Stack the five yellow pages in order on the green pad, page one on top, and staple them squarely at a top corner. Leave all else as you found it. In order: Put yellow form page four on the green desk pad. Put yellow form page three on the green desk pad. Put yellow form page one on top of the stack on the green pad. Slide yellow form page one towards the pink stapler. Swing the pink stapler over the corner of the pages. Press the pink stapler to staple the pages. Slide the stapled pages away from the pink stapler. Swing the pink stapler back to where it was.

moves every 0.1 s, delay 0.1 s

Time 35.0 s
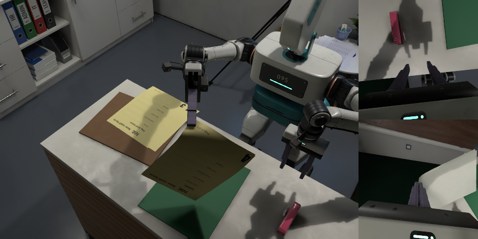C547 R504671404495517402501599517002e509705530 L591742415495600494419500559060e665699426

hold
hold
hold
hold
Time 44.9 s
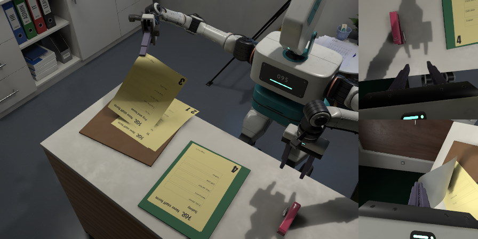C547 R459694517488518402502598518002e511726625 L591742415496600494419500559060e665699426

R498449483
R498453484e482479464
R499471490e492485480
hold
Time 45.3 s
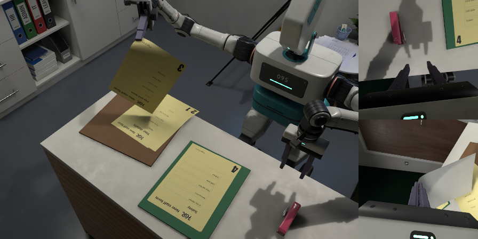C547 R458672510488518402502598518002e500718609 L591742415496600494419500559060e665699426

hold
hold
hold
R500500500
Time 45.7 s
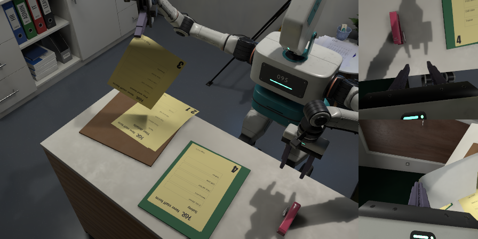C547 R458669509488517402502599517002e500717607 L591742415495600494419500559060e665699426

hold
hold
R508500478
R516501456501500499500
